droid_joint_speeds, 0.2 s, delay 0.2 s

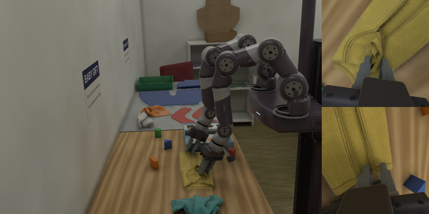R joints -9 39 55 89 0 -31 -80, 436 -126 30, 46 8 -89, 89 -2 46, 22. L joints -15 32 62 91 1 -30 -45, 391 103 36, 40 -10 -91, -80 -53 -29, 22. Torso joints 752. Base. Camera 528 1400 734, 3 -96 -29, -100 -1 -5

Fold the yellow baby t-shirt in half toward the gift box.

[-0.03, -0.06, -0.02, 0.09, 0.02, 0.15, 0.04, 0.76, -0.06, -0.03, -0.06, 0.06, -0.04, 0.20, 0.10, 0.76, 0.000, 0.000, 0.000, 0.00]
